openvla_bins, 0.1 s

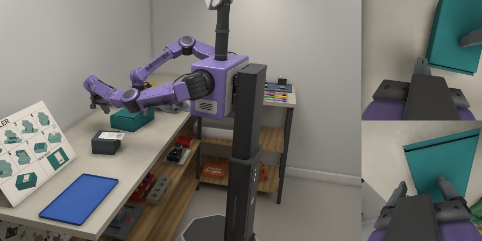R -239 -50 1954, -5 92 38, -90 -21 39, 85. L -412 -54 1942, 20 64 74, 92 13 -37, 2. Base. Camera 768, 1 -93 -37

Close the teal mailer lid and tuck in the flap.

128 128 129 128 129 127 229 128 127 119 124 107 108 41 128 128 128
